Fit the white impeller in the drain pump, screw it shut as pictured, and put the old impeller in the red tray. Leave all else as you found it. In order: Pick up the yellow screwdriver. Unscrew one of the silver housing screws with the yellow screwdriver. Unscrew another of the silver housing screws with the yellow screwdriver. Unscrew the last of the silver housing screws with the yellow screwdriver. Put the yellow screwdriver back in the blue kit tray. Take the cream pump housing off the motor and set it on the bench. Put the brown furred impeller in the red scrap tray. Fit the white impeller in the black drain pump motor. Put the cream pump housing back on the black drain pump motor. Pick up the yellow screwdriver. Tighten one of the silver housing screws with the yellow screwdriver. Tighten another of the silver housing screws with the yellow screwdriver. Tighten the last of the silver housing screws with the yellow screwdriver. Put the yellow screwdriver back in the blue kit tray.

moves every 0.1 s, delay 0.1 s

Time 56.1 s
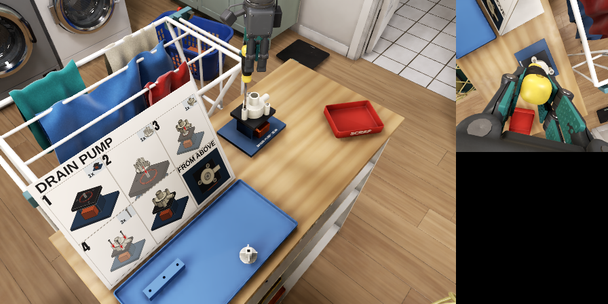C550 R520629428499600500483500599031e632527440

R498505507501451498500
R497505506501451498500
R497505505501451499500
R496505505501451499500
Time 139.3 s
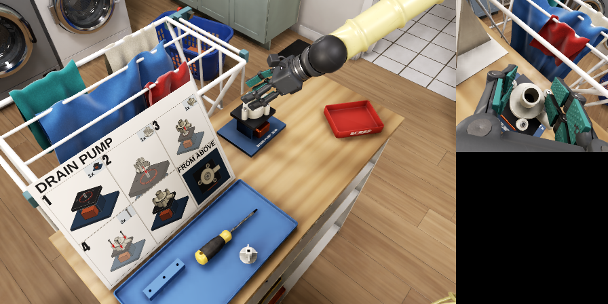C550 R521663435428568516522500598056e664564450

hold
hold
R500500499500500500478
hold
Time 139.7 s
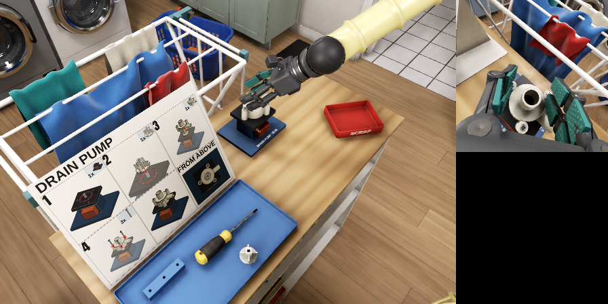C550 R520664435428568516522500598056e663564450

hold
hold
R500499500500500500466
hold
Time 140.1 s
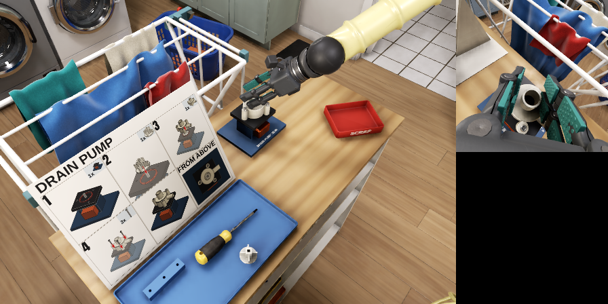C550 R520664435428568516522500598031e663564450

hold
hold
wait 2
R500497499
R500494499
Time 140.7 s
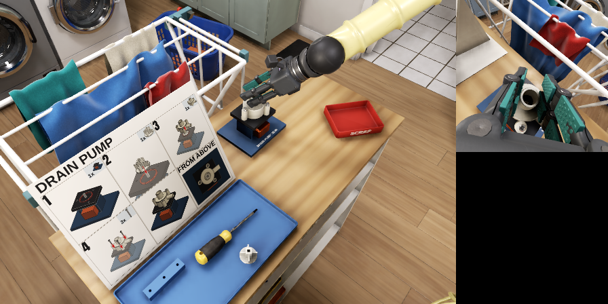C550 R520664435429568516522500598027e663564450

R500491499
R500488499
R500487498
hold
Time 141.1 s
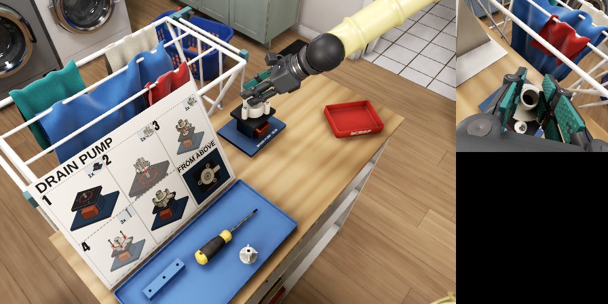C550 R520662435429569515522501598027e663563450

hold
hold
hold
hold
